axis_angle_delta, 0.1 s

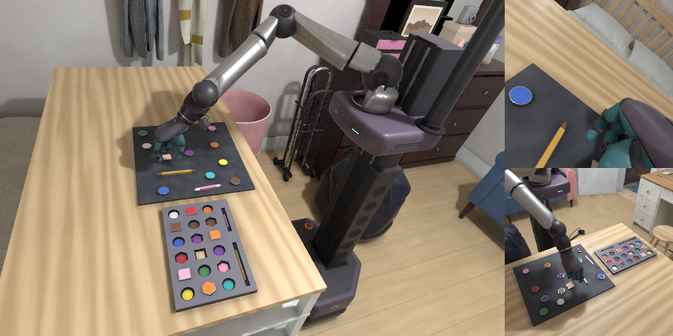R 699 -88 951, 1 3 -100, 100 3 1, 28, tips 15 17 125, 15 76 125, 6 44 74, -10 40 66, -21 39 59. Base. Camera 788 699 1591, -34 -69 -64, -93 33 14

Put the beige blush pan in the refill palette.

position: 0.2 -4.2 -0.8; rotation: -0.92 0.24 0.31 1.6; gripper: 2.8; thumb: 0.0 0.0 -0.1; index: 0.0 0.0 0.0; middle: 0.0 0.0 0.0; ring: 0.0 0.0 0.0; little: 0.0 0.1 -0.1
base: 0.0 0.0 0.0
